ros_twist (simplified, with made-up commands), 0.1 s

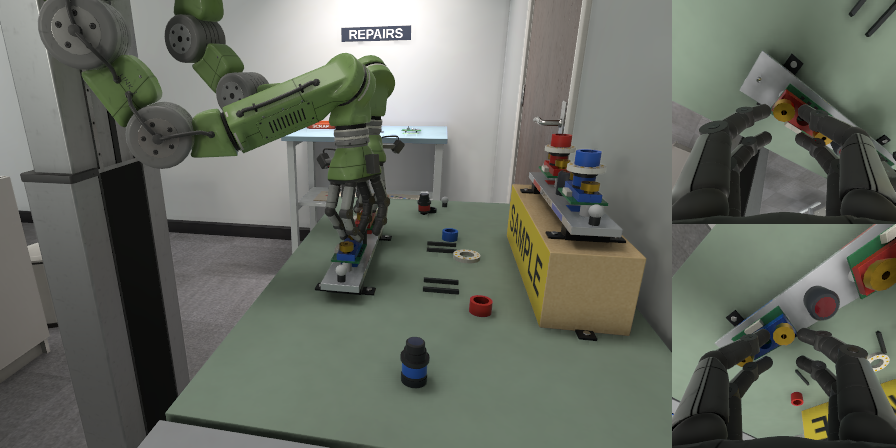R 454 -61 88, 10 -7 -99, 54 84 0, 30, tips 18 -23 147, 18 23 147, -18 22 146, -18 -22 147. L 425 106 86, -8 -6 -100, 59 -81 0, 29, tips 19 23 146, 18 -23 146, -18 -22 147, -18 22 146. Base. Camera 589 -826 366, -22 92 -33, 97 22 -2

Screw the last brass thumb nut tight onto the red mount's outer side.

right_twist: {linear: {x: 0.002, y: 0.031, z: 0.003}, angular: {x: 0.00, y: 0.00, z: 2.24}}
right_gripper: {position: 0.030}
right_thumb: {thumb_x: 0.000, thumb_y: 0.000, thumb_z: 0.000}
right_index: {index_x: 0.000, index_y: 0.000, index_z: 0.000}
right_middle: {middle_x: 0.000, middle_y: 0.000, middle_z: 0.000}
right_ring: {ring_x: 0.000, ring_y: 0.000, ring_z: 0.000}
left_twist: {linear: {x: 0.029, y: -0.022, z: -0.003}, angular: {x: -0.03, y: 0.11, z: 2.09}}
left_gripper: {position: 0.029}
left_thumb: {thumb_x: 0.000, thumb_y: 0.000, thumb_z: 0.000}
left_index: {index_x: 0.000, index_y: 0.000, index_z: 0.000}
left_middle: {middle_x: 0.000, middle_y: 0.000, middle_z: 0.000}
left_ring: {ring_x: 0.000, ring_y: 0.000, ring_z: 0.000}
cmd_vel: {linear: {x: 0.000, y: 0.000}, angular: {z: 0.00}}
